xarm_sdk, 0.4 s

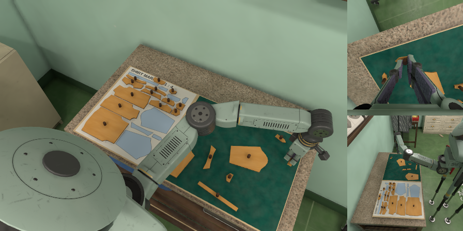R 748 -353 74, 0 0 -100, -98 19 0, 11. Base. Camera 136 -262 1042, 44 34 -84, 59 -81 -2
arm.set_servo_cartesian([747.6, -353.1, 73.7, -179.9, 0.1, -101.0])
arm.set_gripper_position(76)
base.move(0.0, 0.0, 0.0)

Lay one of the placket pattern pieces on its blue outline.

arm.set_servo_cartesian([710.9, -263.6, 87.6, -179.8, -0.1, -115.9])
arm.set_gripper_position(0)
base.move(-0.1, 0.1, 0.0)
